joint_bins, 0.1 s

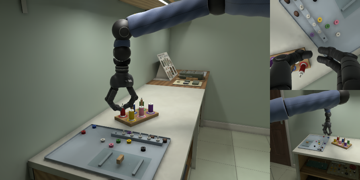R joints 108 55 -122 91 -71 10 78, 797 -507 119, 2 1 -100, 68 74 2, 13, tips 0 -18 159, 15 17 160, -15 17 160. Torso joints 708. Base. Camera 408 299 450, 36 -90 -26, -93 -37 -1

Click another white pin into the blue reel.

127 127 127 134 131 126 135 22 128 128 128 128 128 128 128 128 128 128 128 128 128
